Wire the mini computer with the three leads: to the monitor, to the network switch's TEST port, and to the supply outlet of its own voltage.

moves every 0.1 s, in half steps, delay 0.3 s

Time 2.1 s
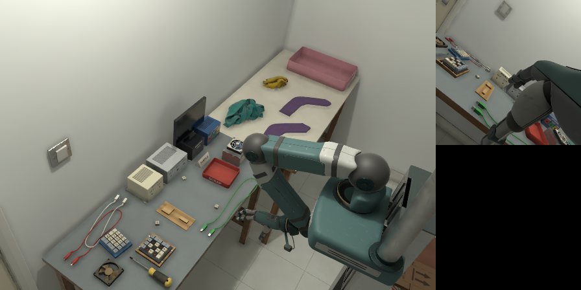C542 R559803464457588519423453543096t515488623i521606624m504606625e550707473

hold
Rm500498500
Ri498500500m500481499
Ri496500500m500456485
Ri495500500m501445462
Rm502459456
Ri498500500m502483469
Rm501496487
Rm500499494
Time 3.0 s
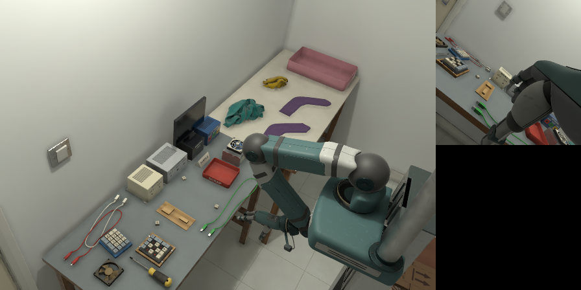C542 R559803464457588519423453543076t515488623i517605624m505553599e550707473

Rt500501500i499499500m500500496
R485500505t500511501i499489501m500500497
R464500517t500514501
R439500527500498500500t500513499i500486496
R417500536t500511493i500487489
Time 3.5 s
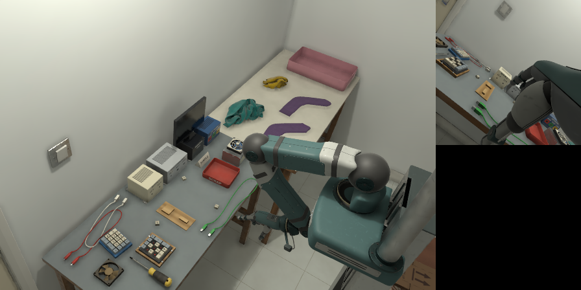C542 R559803464457588519423453543069t515489623i515604624m506544575e550707473

R407498541t500513485i501486483
R404498544500498500500t500511485i501489487
R402496544t501511489i502490493
R404494544t501512495i501490499
R409482548496502499500t501508498i501495500
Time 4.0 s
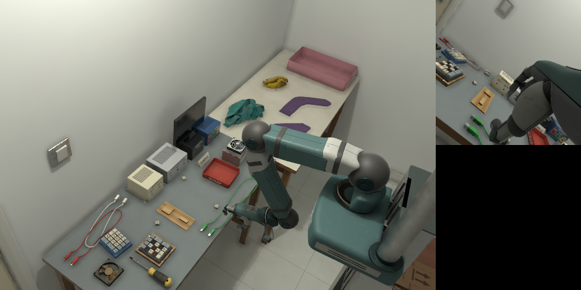C542 R538803473456588518422453542034t516512614i515579611m506544575e548694473

R417464554492506497500t501505499i501495500
R440442557489510496500t500498499i501497499m500500499
R465422558485514495500t500506498i501490496m500500497
R485408554481518493500t500502500i500498500m500500499
R499404551479520495500m500500501
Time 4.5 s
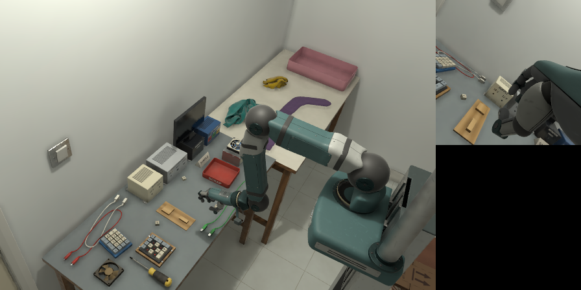C542 R514798486458589516423456545016t517525606i517568608m506544575e548678473

R506404549480520495500t501500500i500500501
R508404549481520493500t501509497i502491496m500500498
R508402549479520493500t500501500i499501500m500500501
R510402550480520495500t500499501m500500501
R512404551480522495500
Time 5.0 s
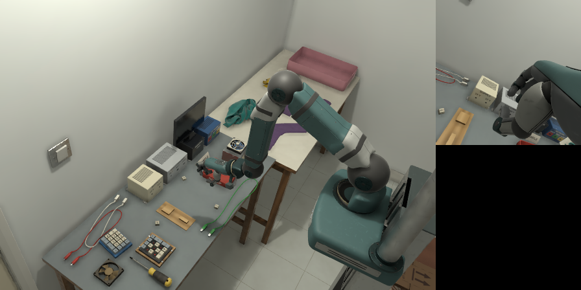C542 R511772500465593506430469565011t517527606i518564607m506544574e560648475

R512404551480522495500i500502501
R512406549480520495500
R515408548482520496500
R515422541485518495500
R510442531489514496500
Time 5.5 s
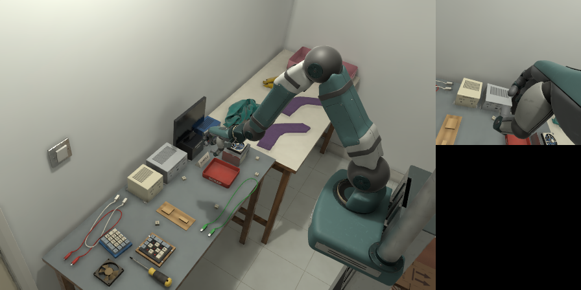C542 R514746513469595495444487582011t517528606i518565607m506544574e579624470

R506466519492508497500
R503488510
hold
hold
R500500500
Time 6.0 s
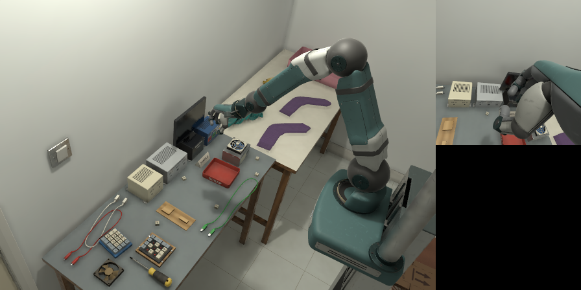C542 R516730521471595488455498589011t518528606i518566608m506544574e591615465

R500502500
R500508500e500508500
R500516500e500516500
R500524500e501524498
R500530500e501532498
R500536500e501538498
R500542500e499542502
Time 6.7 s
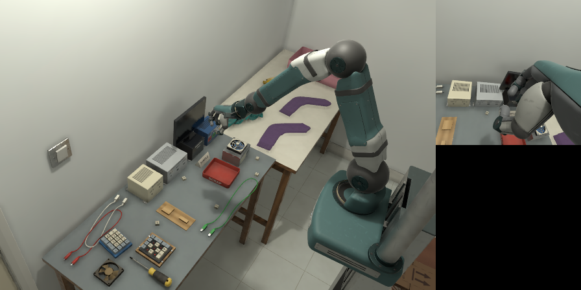C542 R516732521471595488455498589011t518528606i518566608m506544574e591617465

R500550500e494544504
R500548500e494544504
R500544500e497542501
R500540500e500542500
R500540500e500542500
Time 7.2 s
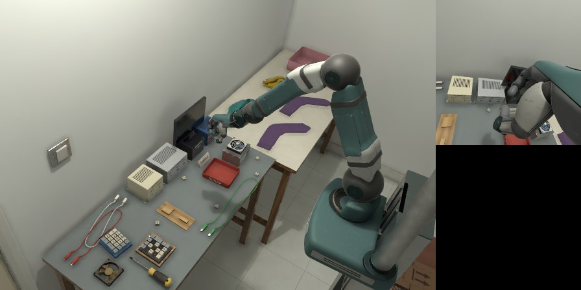C542 R516743521471595488455498589011t518528606i518566608m506544574e590627466

R500540500e500540500
R500542500e499540502
R500540500e500540500
R500538500e503540499
R500538500e503540499
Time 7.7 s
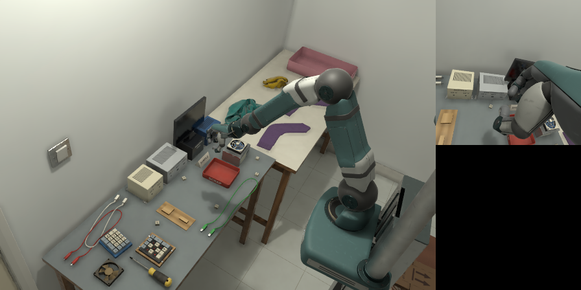C542 R516755521471595488455498589011t518528606i518566608m506544574e590639466

R500542500e499542502
R500542500e499540502
R500540500e500540500
R502538501e503540499
R502540501e500542500
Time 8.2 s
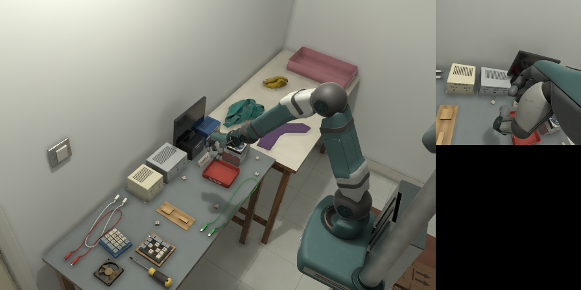C542 R516766521471595488455498589011t518528606i518566608m506544574e590650466

R500540500e500540500
R500538500e500540500
R500540500e500540500
R500542500e499542502
R500540500e500540500
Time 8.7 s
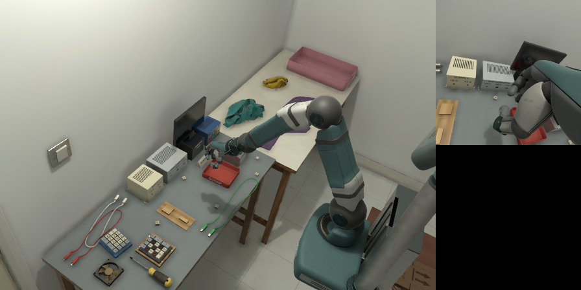C542 R516777521471595488455498589011t518528606i518566608m506544574e590661466

R500538500e500540500
R500538500e500540500
R500538500e500540500
R500540500e500540500
R500540500e500540500
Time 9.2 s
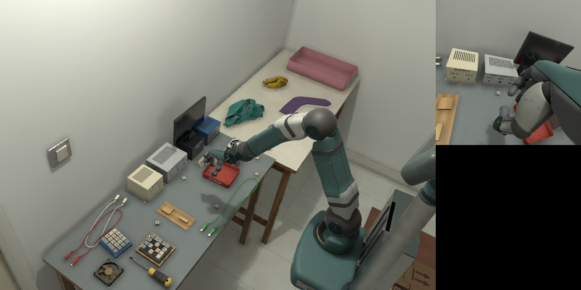C542 R516788521471595488455498589011t518528606i518566608m506544574e590672466

R500540500e500540500
R500538500e500540500
R502538501e500540500
R502536501e503538499
R500532500e503538497
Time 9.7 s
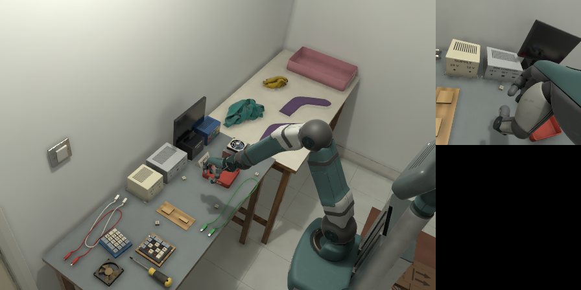C542 R516799521471595488455498589011t518528606i518566608m506544574e590683466

R500524500e506532496
R500516500e503522497
R500510500
hold
R500502500
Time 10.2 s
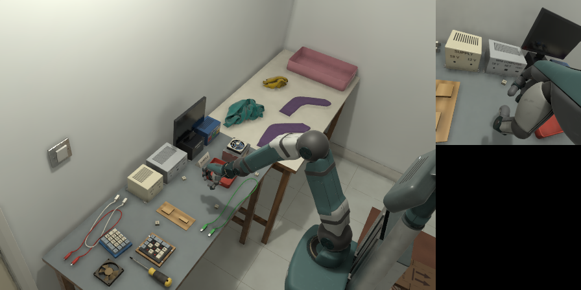C542 R516808521471595488455498589011t518528606i518566608m506544574e591693465

hold
hold
B502500503
B506500511
B513500523
B521501535
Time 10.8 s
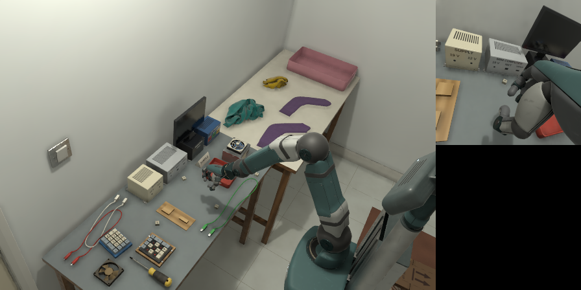C542 R516809521471595488455498589011t518528606i518566608m506544574e591694465

B528501547
R496502499 B532502555
B537502563
B541503568
B543503573
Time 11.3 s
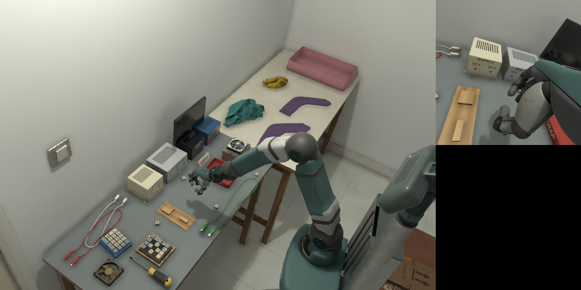C542 R500809512472595485446498584011t518528606i518566608m506544574e579694464

B544503575
B545503575
B544503574
B541503570
B538503565
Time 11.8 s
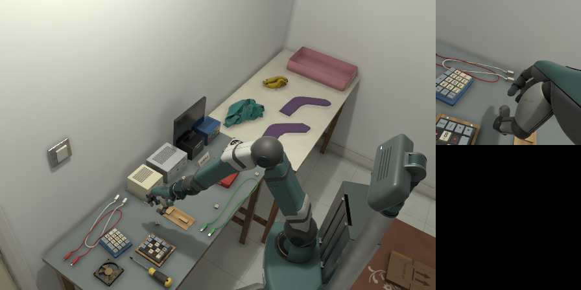C542 R462809480478595478426498567011t518528606i518566608m506544574e551694455

B534502557
B529502547
B523501538
R502498501 B516501527
B509501516
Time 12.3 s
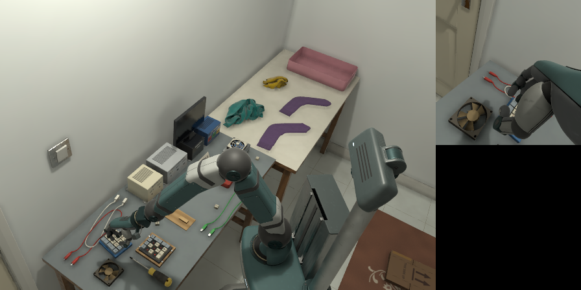C542 R434810440484595473411498545011t518528606i518566608m506544574e527694440

R501498503
hold
hold
hold
R496508524500504494500 B500500500
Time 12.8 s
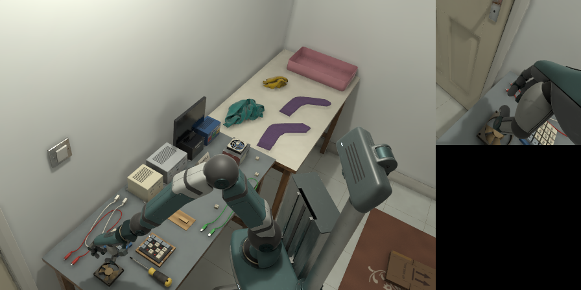C542 R426809426487595472407498537011t518528606i518566608m506544574e519694433

R493516550498510487500
R490526577498516480500
R488532593498518476500
R485534603497520473500
R485534607495520473500
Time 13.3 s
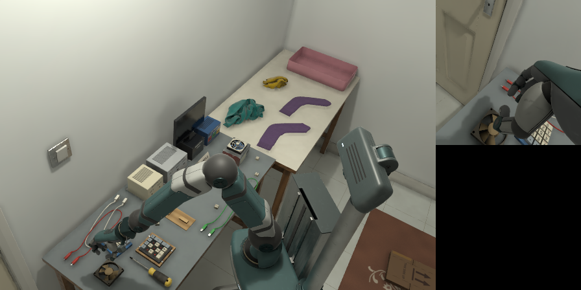C542 R426811431490596472409502541011t518528606i518566608m506544574e518696435

R488534606495520473500
R490532600494518475500
R492526582496514482500
R494518559496510488500
R498508531
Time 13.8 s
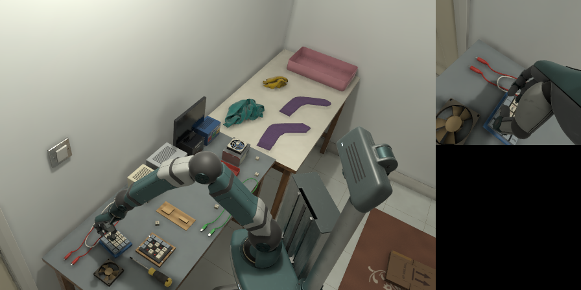C542 R423820457509595469421526556011t518528606i518566608m506544574e507705446

R500502511
R501500503500500500500
hold
hold
R486506491502498507500
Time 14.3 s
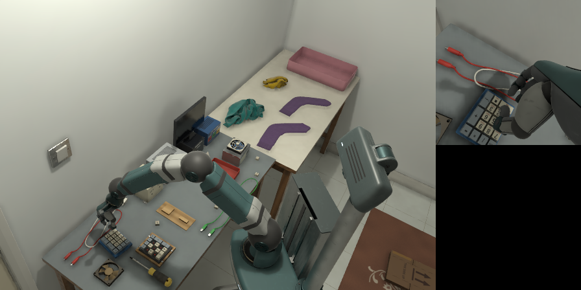C542 R421824470516592465429535561011t518528606i518566608m506544574e502711453

R471510481504494514500
R451512470506492519500
R434512460505490521500
R426512453505488521500
R424512452505490521500
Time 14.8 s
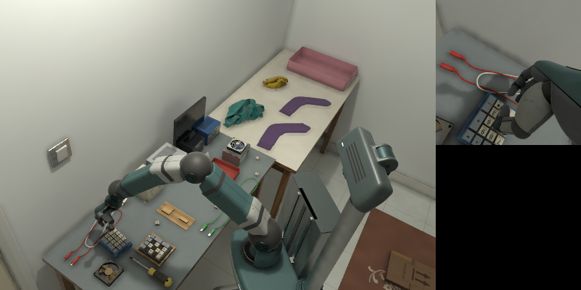C542 R418826468512594467427531561011t518528606i518566608m506544574e501712452

R429522456503492520500
R438534459503492520500
R456538469504494518500
R472530482501496515500
R488516492501500509500
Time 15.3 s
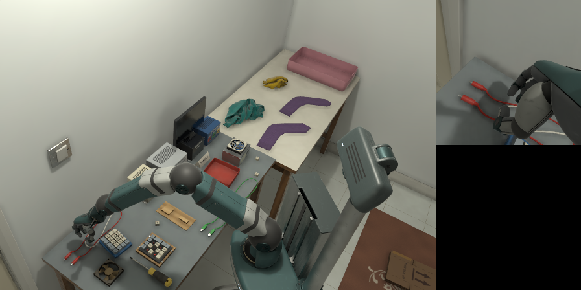C542 R398830457498596472417514554011t518528606i518566608m506544574e493721447

R497506497
hold
hold
R491512497500500500500
R479526493
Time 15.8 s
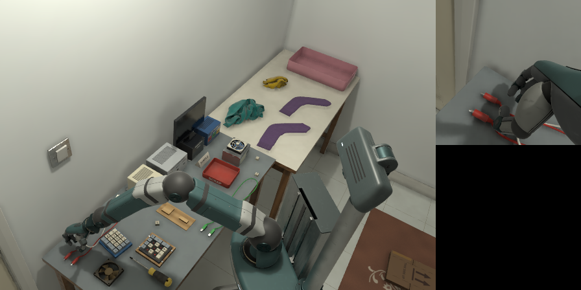C542 R391836452488596473414504551011t518528606i518566608m506544574e489727445

R474536489500498500500
R474538489
R483532494
R491528497499500502500
R497524497
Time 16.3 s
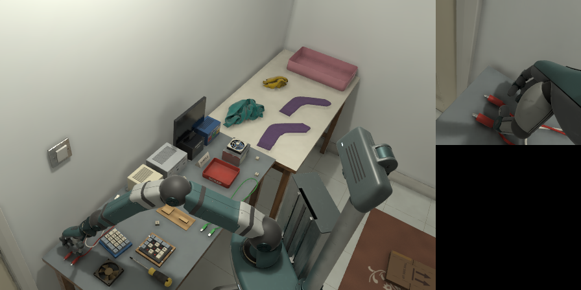C542 R387841451489595472414504551011t518528606i518566608m506544574e486733444

R499522497
R503518499
Rt500505500i500495500
R502518501
Rt500504501i500495500
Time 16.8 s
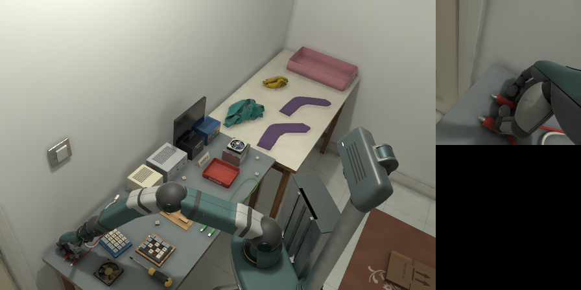C542 R384847450488595472414504551011t517528606i518566608m506544574e484740444

Ri501495500
Rt500502500i501495500
Rt500499500i501495500
Rt500498500i500495500
Ri500495500
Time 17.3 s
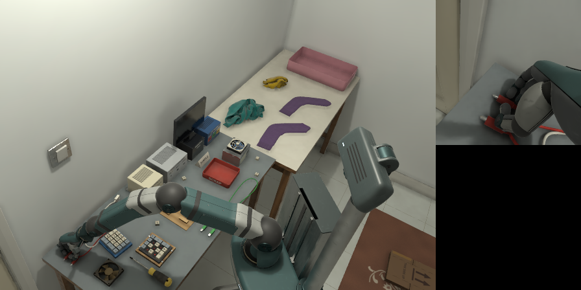C542 R385847449489595472414505550004t518532606i518560608m506544574e483740444

Rt500501500i500499499
Rt500504500i500498498m500500498
Rt501506498i501496496m500500497
Rt500506498i501495497m500500497
Ri501494496m500500497
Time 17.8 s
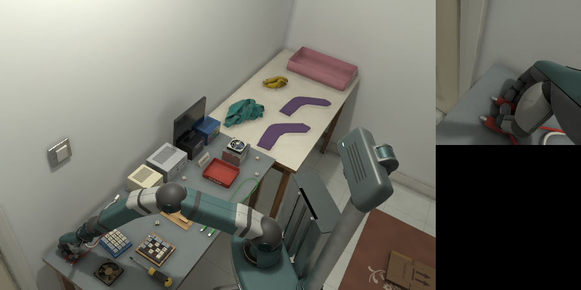C542 R384847449489595472414505550002t518531606i519554609m506543574e483740444

Rt500504498m500500497
Rm500500497
hold
Ri501494497m500500497
R503502503t500507496i502491495m500500497
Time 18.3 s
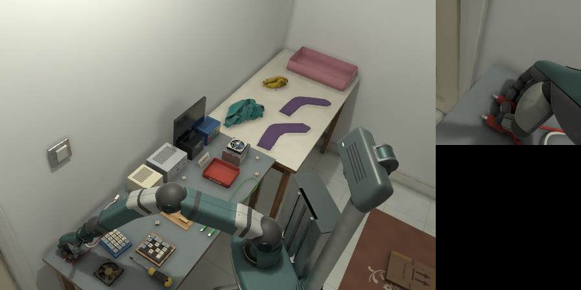C542 R384847449488595472414504550001t518534606i519556608m506544570e483740444

R503480503t500509495i502488493m500500497
R501458503m500500497
R501448503t500508496i500490495
R499460502t500505497i496493496m500501498
R499482502i497493496
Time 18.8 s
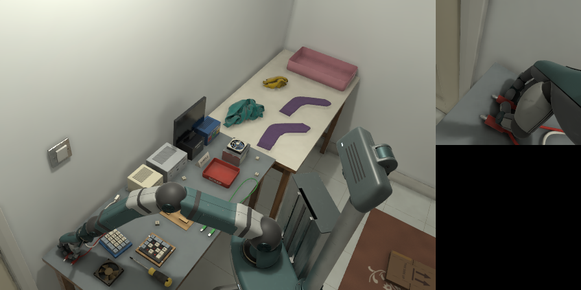C542 R385846449489595472414505550001t518534606i520556608m506544566e484738444

Rt501505497
hold
hold
hold
R511482512498504499500
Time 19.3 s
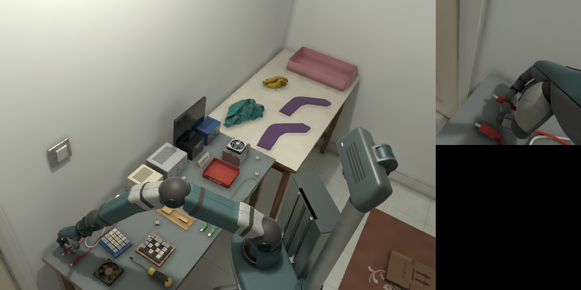C542 R385838449488595472414504550001t518534607i518555609m506545563e486733444

R520462528498508499500
R530440542497510497500
R537428551497514497500
R541422557497516497500
R543420560495516496500
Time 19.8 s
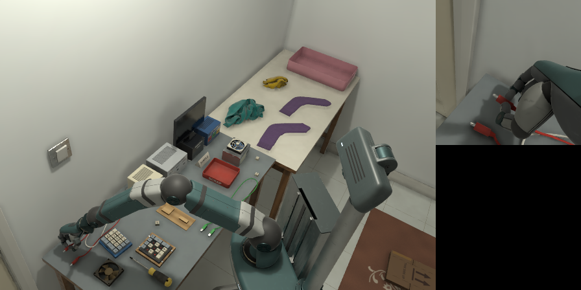C542 R387834452487595472415504553001t518534607i518555609m506545563e488729445

R542420561495516496500t500507496i502492495
R543422560495518496500t500508495i502491494
R544424562494518498500t500510495i502489494
R547426565494520498500t501511494i502489493
R549428566492522497500t501512493i502487492
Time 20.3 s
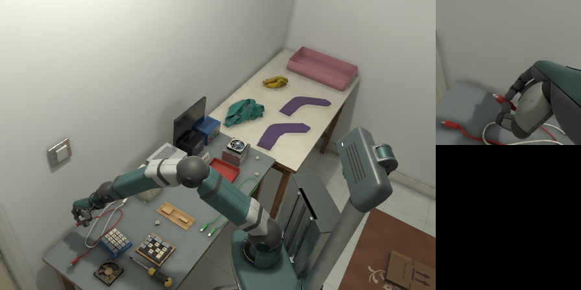C542 R398813468486594470424509564001t518534607i519555609m506545563e500712449

R549430566492524497500
R551434567492524497500
R553434567492526497500
R554434568491526497500
R556436571490528499500
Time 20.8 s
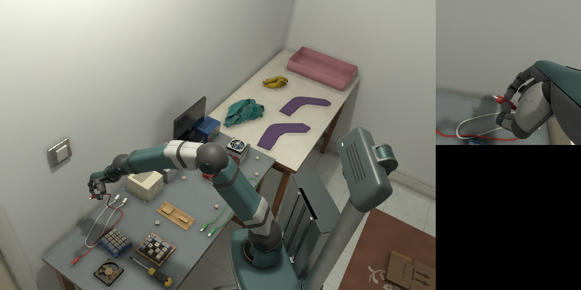C542 R410792485480592467439515578001t518534607i521555609m506545563e514701453

R556438571490528499500
R556440569492528499500
R557442567492528499500
R556446564492528499500
R555452562492526499500
